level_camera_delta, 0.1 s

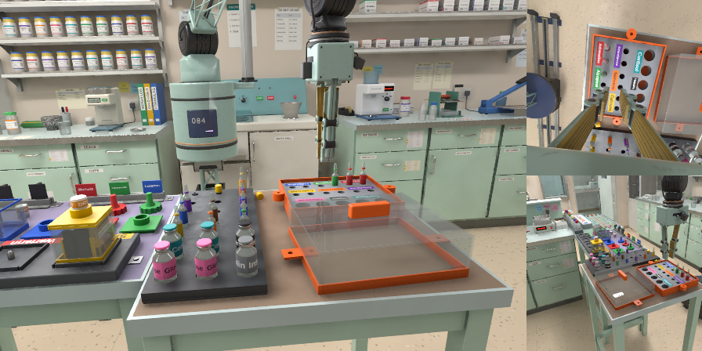R 147 175 786, 0 100 0, 8 0 -100, 27. Base. Camera 306, -1 29 96, 100 3 0

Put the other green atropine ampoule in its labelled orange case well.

R464502457500500500500 B500500500
